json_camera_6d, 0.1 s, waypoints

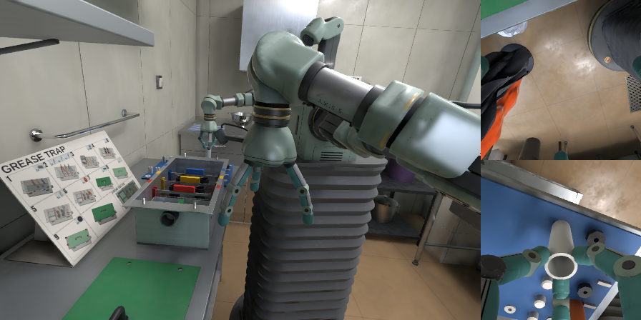R -180 -77 1364, -7 95 32, 97 14 -21, 25, tips 0 -20 147, 18 10 146, -17 10 147. L 39 82 439, -6 95 32, -12 -33 94, 142, tips 0 82 147, 71 -41 147, -71 -41 147. Base. Camera 492, 7 -95 -32
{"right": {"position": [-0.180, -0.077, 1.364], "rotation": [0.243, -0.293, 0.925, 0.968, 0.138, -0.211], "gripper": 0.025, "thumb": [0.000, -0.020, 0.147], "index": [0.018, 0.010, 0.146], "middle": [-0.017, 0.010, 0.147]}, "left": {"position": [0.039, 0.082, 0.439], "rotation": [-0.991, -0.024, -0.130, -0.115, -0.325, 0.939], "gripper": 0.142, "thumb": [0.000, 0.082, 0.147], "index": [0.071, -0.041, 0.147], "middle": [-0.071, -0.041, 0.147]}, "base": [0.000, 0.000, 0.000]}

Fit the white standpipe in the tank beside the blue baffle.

{"right": {"position": [-0.178, -0.109, 1.344], "rotation": [0.243, -0.293, 0.925, 0.968, 0.139, -0.211], "gripper": 0.021, "thumb": [0.000, 0.012, 0.126], "index": [-0.019, -0.011, 0.115], "middle": [0.020, -0.012, 0.114]}, "left": {"position": [0.039, 0.082, 0.439], "rotation": [-0.991, -0.025, -0.130, -0.115, -0.325, 0.939], "gripper": 0.142, "thumb": [0.000, 0.082, 0.147], "index": [0.071, -0.041, 0.147], "middle": [-0.071, -0.041, 0.147]}, "base": [0.000, 0.000, 0.000]}
